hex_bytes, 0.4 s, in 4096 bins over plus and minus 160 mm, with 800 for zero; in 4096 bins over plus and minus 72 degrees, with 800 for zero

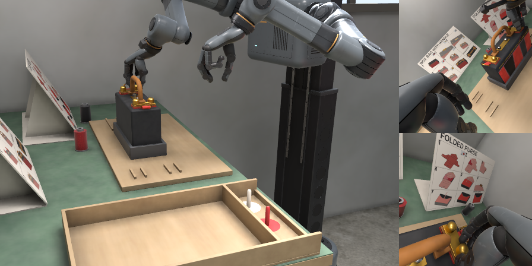R -211 326 1467, 1 100 0, -82 0 58, 16, tips 16 30 124, 25 64 124, 6 61 124, -13 41 62. L 50 231 1158, 1 100 0, 100 -1 3, 22, tips 17 -27 124, 25 -66 125, 6 -66 125, -13 -41 66. Base. Camera 519, 0 32 95, 100 -1 0

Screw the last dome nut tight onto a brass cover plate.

7EC7FB8078067F226BD468027F98058027E17FF8008127F7800800818800800800800800800C3B800800800800800800800800800800800800800800800
